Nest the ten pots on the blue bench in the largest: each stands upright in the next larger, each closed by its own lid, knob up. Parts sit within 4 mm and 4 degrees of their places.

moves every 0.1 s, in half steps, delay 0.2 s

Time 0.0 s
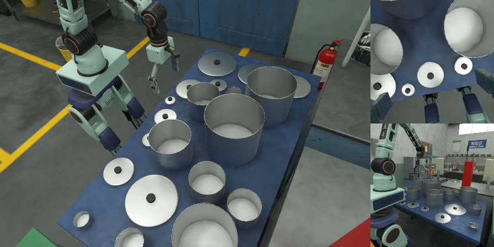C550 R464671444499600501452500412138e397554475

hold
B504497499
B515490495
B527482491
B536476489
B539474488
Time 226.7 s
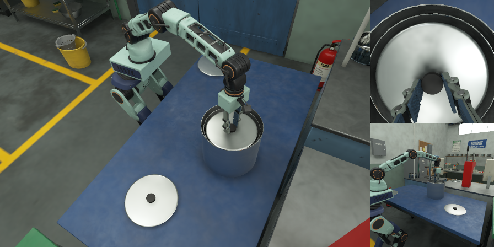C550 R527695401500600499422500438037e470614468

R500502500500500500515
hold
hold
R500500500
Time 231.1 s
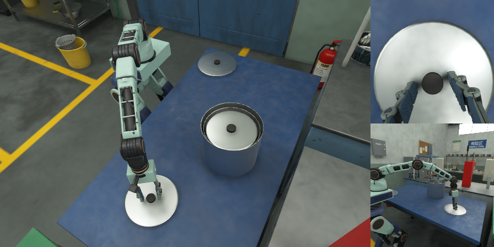C550 R442738351501599484400500490058e432637444

R500500500500500500470
hold
hold
hold
hold
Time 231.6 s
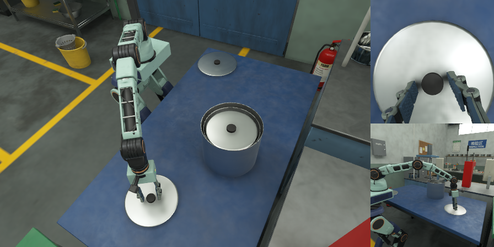C550 R442738351501599484400500490047e432637443

hold
hold
hold
hold
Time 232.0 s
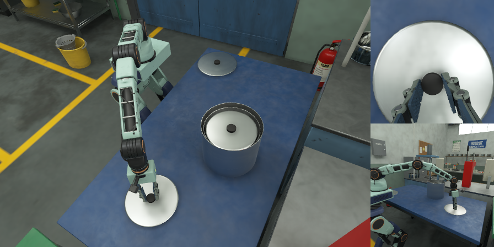C550 R442738351502599484400500490036e432637443

hold
R500484500
R500470500
R500466500
R500472500
R500482500
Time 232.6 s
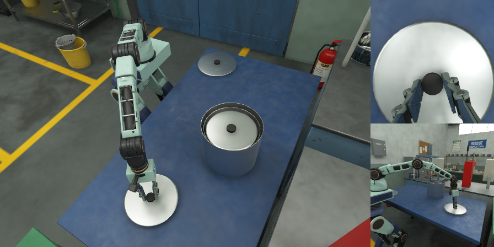C550 R442734351501599484400500490036e432635444

hold
hold
hold
hold
R512478509500498500500
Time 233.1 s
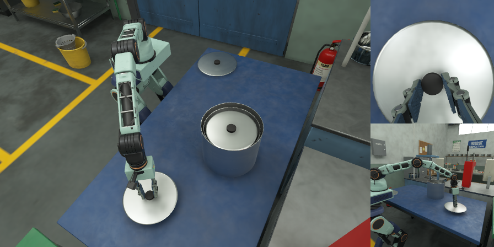C550 R442732351501599484400500490036e432633445

R526454517500494500500
R541426527500492500500
R548416535501490502500
R553410536501488502500
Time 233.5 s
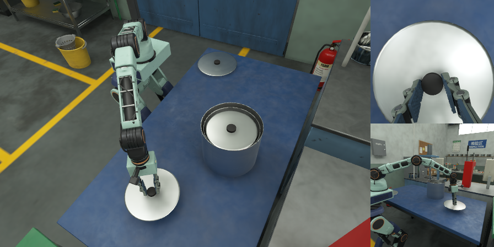C550 R447723355502599484401500487036e434625448

R553410536500488500500
R551410537502488499500
R552410539502488499500
R553410536500488500500
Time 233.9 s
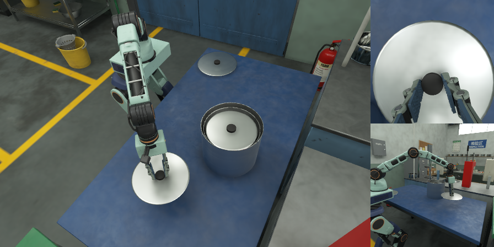C550 R458703363503599484402499478036e438610456

R553412536500488500500
R559422542503488501500
R566434547503486501500e512468533
R580454556500482500500e514470533
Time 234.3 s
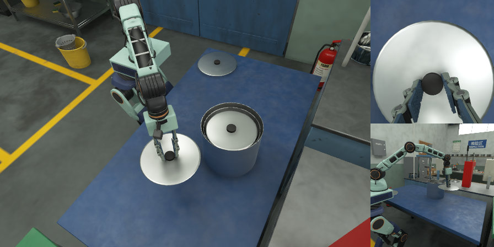C550 R470685371504599485405499469036e442601465

R583476561500482500500e522474534
R589490562502480499500
R589492562502480499500
R590492564500480500500
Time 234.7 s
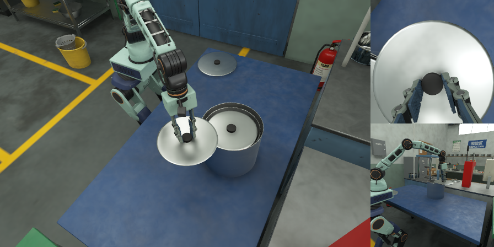C550 R488678384506599486410499456036e446595472

R589492562500480500500
R585500560502482499500
R576510553502484499500
R551520537500488500500
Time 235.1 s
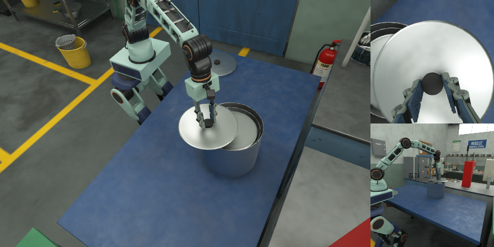C550 R508678398508599487418499443036e452593477

R527526519499494498500
R509518508
R502506503
hold
